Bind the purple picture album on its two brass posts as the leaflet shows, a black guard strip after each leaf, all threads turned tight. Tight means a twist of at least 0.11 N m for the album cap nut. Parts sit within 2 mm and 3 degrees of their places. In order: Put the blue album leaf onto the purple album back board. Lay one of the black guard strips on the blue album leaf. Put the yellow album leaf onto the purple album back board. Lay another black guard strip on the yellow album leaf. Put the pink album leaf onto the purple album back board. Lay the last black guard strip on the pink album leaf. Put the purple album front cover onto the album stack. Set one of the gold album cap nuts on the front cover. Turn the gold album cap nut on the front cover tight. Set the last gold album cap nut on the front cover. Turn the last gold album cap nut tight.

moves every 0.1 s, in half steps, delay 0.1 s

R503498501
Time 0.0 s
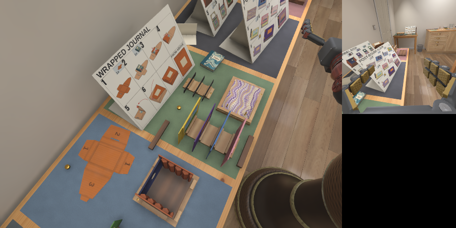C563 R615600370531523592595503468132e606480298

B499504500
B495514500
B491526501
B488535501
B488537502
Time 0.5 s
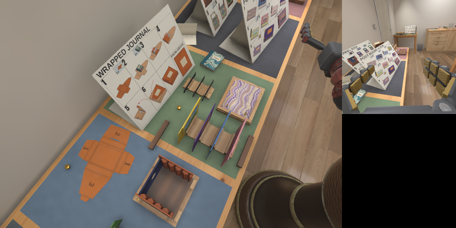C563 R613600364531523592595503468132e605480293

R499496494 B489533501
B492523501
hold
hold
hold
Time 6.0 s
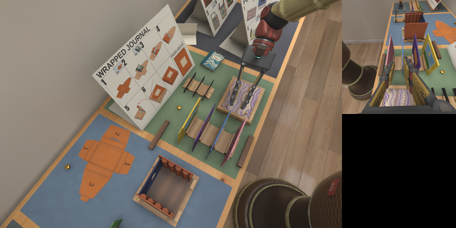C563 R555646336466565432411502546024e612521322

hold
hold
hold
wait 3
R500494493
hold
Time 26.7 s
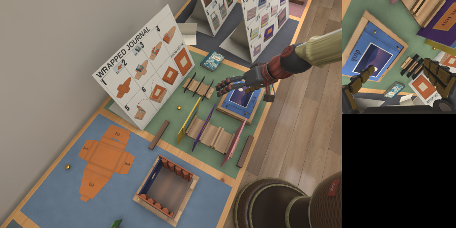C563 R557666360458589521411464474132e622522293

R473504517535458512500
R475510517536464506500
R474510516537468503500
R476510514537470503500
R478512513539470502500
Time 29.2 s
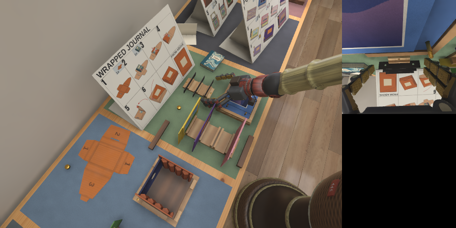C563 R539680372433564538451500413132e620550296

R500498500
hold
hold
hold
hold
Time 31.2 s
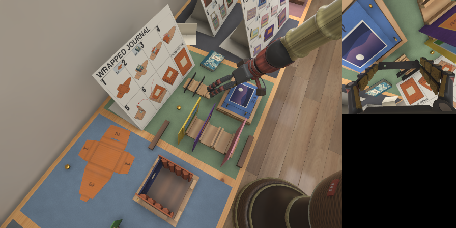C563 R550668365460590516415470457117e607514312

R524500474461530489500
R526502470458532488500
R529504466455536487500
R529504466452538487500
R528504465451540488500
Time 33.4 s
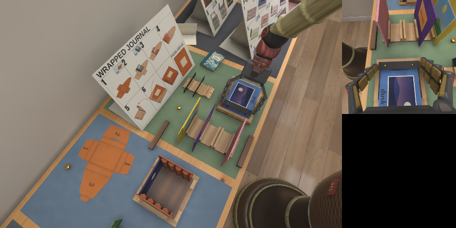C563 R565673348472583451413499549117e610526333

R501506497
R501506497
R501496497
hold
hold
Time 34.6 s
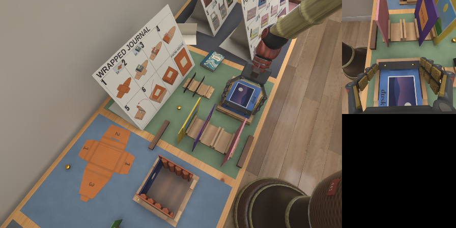C563 R565674348472583451413499549117e610526333

R502496499
hold
hold
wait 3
R500496496
hold
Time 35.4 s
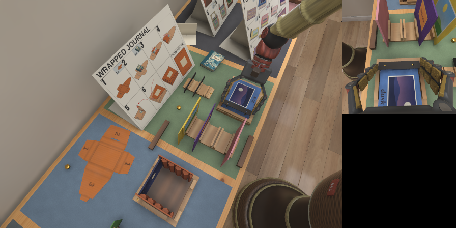C563 R565674348472583451413499549117e610526333

hold
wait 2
R500498496
R500500496503500501500
R500504496
R501504497
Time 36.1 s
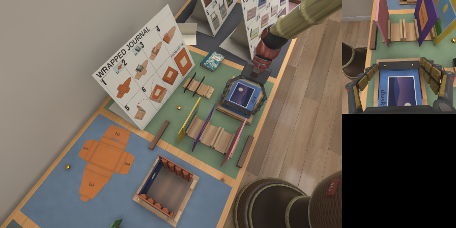C563 R564674347472583452413499549117e610526333

R501506497
R501506497
R501506497
R501504497
hold
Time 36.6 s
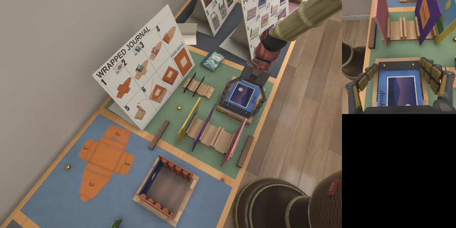C563 R564676347472583452413499549117e609528333

hold
hold
R501498497499500498515
hold
hold
hold
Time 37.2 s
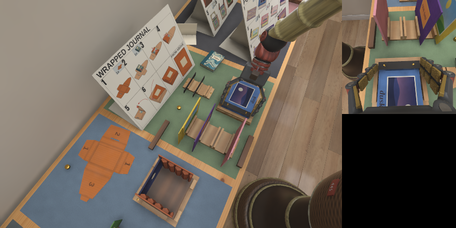C563 R564677347472583452413499549117e609528333

hold
hold
hold
hold
hold
R501496497
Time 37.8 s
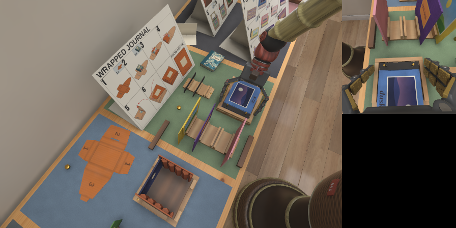C563 R565677347472583452413499549132e609528333

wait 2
R502488499
R501478502500500500460
R500462507500500500460
R494452513497500502460
R482448520493500504500
R466452525490500506460
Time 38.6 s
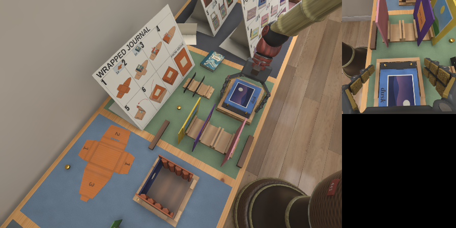C563 R564671349472583452413499549130e611525332

R455456530486500508460
R449458528486500508460
R449460524486500508460
R446460519486500508460
R443464506488500507460
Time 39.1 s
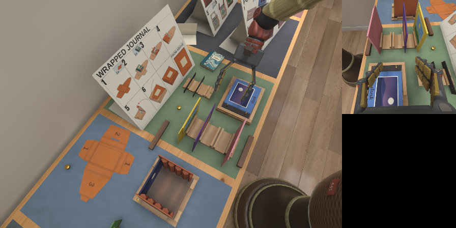C563 R553660356468576443413500549091e609529334

R438468498490500506460
R435470490491500505460
R435472485491500505460
R438470486491502505460
R442474486491502505460
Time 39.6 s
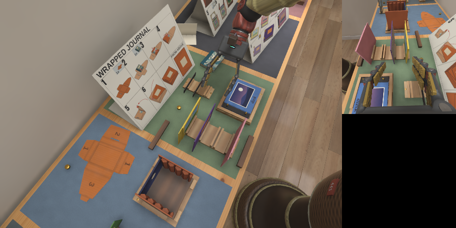C563 R538653357465569436413500549073e603534333

R456478489494500506460
R472486492
R487492494
R496494498498502501500
hold
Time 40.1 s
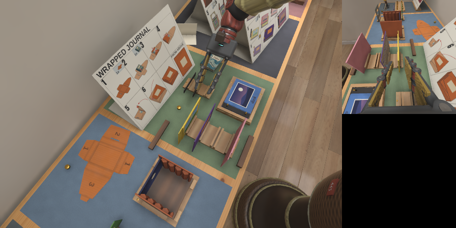C563 R528649354463565433413500549029e599537332

hold
R501496497
R499502491
R494510483
R490520471500500500495
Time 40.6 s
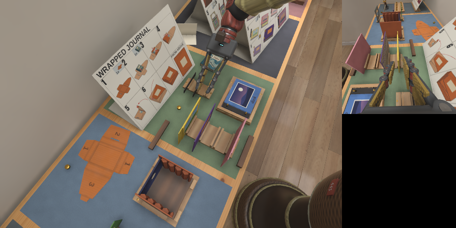C563 R528649354462564433413500549025e599538332

R485528464
R484528463
R487520471
R491510482503500501478
R498504492
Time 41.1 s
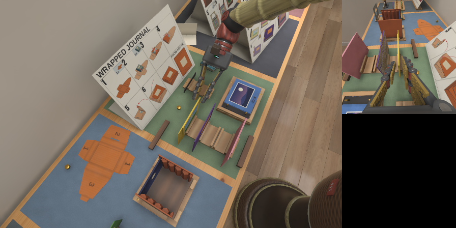C563 R524656347462564433413500549020e596540330

R500498496500500500500
hold
R501496497
hold
hold
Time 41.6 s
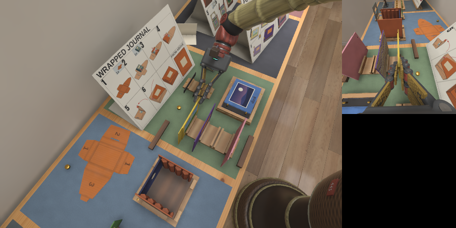C563 R524657346462564433413500549004e595540330

R501486497
R503474501
R510452508497502499500
R520436521492506498500
R535422542484512496500
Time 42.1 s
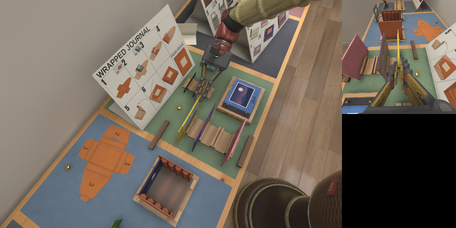C563 R524652347462564433413500550004e596537329

R546418561475516494500
R557420571470520493500
R561428570467524492500
R573448559463528489500
R584474543458530488500
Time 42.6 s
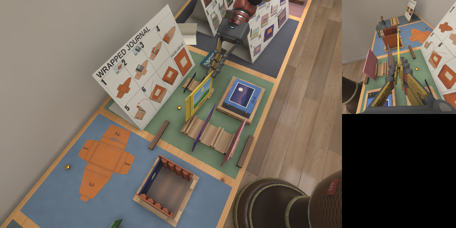C563 R535634362455552428422516560004e608535336

R594498527453534488500
R598510523451536488500
R597518518450536486500
R597524514450536486500
R590534502450536486500
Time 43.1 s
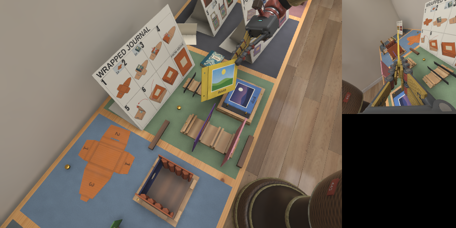C563 R558633371438529427445550567004e626543346

R585544490450536486500
R578556478450536486500
R576562475450536486500
R575564473451536485500
R576564475452536487500
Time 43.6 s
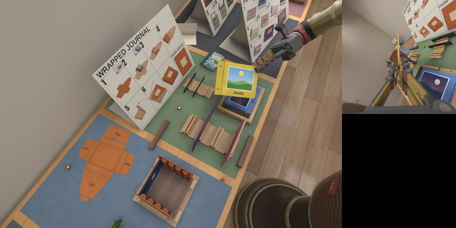C563 R580645370418509443473582550004e644552351

R574566476452536487500
R572570475452536487500
R566574474454534486500
R560574475457530486500
R544560480468522489500
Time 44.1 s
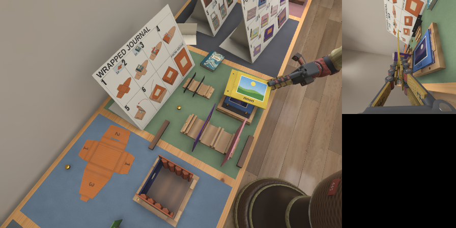C563 R598663364405500470495599516004e663563352

R527538486480514494500
R510516494491508496500
hold
R501496497
hold
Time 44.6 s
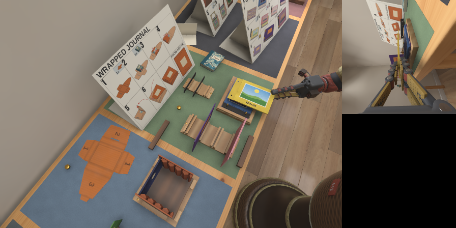C563 R605673362402501482502600499004e671570352

hold
R501502497
R501508497
R500518496
R499522494
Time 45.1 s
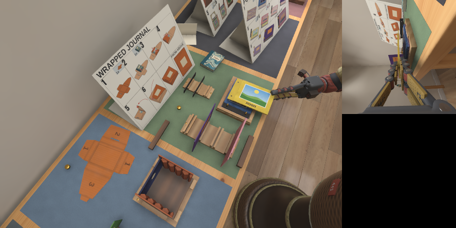C563 R605675362402502481502600499004e671571352

R499522494
R500516496501500502514
hold
R500500496
hold
